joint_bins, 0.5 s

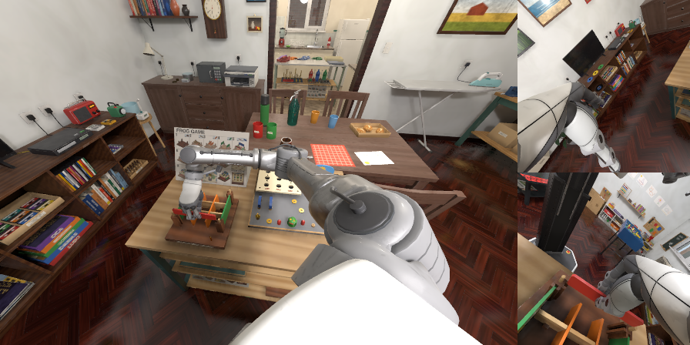R joints 51 43 -49 94 104 -85 -79, 573 -141 136, 2 7 -100, -64 77 4, 1, tips 17 41 134, 26 58 136, 7 58 135, -11 41 66. L joints 119 129 -87 133 -86 84 -137, 353 420 492, -1 0 -100, -97 -26 1, 104, tips 9 10 133, 25 -112 135, 6 -113 135, -11 -113 131. Torso joints 793. Base. Head -42 42. Camera 116 -55 719, 55 -50 -67, -67 -74 0

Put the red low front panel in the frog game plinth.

125 125 127 122 127 129 122 0 128 128 128 128 128 128 128 128 128 128 128 128 128 128 128 128 128 128 128 255 128 128 128 128 128 128 128 128 128 128 128 128 128 128 128 128 128 128
